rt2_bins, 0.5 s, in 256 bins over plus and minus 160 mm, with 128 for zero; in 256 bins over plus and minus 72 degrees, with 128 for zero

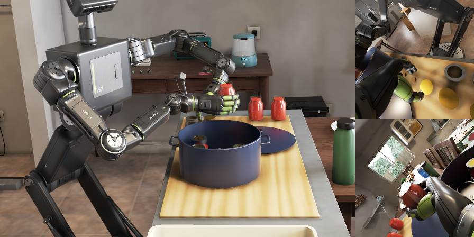R 466 268 1026, 14 99 -8, 99 -14 0, 52, tips 15 13 124, 20 80 125, 4 81 125, -13 83 122, -28 84 109. L 287 388 886, -1 -1 -100, 18 98 -1, 62, tips 15 -8 124, 24 -85 126, 7 -85 126, -10 -40 66, -21 -39 59. Base. Camera 1488 -1437 1634, -56 76 -33, 81 58 -5

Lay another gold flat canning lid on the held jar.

0 128 128 128 128 128 128 156 128 128 128 128 128 128 128 128 128 128 128 128 129 127 128 125 135 116 128 128 128 90 128 128 128 128 128 128 128 128 128 128 128 128 128 128 128 128 128 128
